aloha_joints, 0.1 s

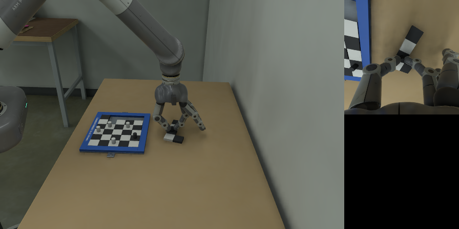R joints -16 40 -21 99 6 50 -17, 635 -1 36, 3 0 -100, 98 -17 4, 7, tips 0 -14 175, 30 108 170, 0 16 177, -30 108 169. Torso joints 755. Base. Camera 343 -804 588, 29 81 -51, 94 -33 3
[-0.278, 0.690, -0.366, 1.731, 0.107, 0.869, -0.305, 0.05, 0.000, -0.014, 0.175, 0.030, 0.108, 0.170, 0.000, 0.016, 0.177, -0.030, 0.108, 0.169, 0.755, 0.000, 0.000, 0.000]

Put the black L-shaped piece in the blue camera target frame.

[-0.285, 0.671, -0.372, 1.733, 0.093, 0.888, -0.303, 0.00, 0.000, 0.005, 0.165, 0.030, 0.100, 0.174, 0.000, -0.014, 0.161, -0.030, 0.100, 0.174, 0.755, 0.000, 0.000, 0.000]
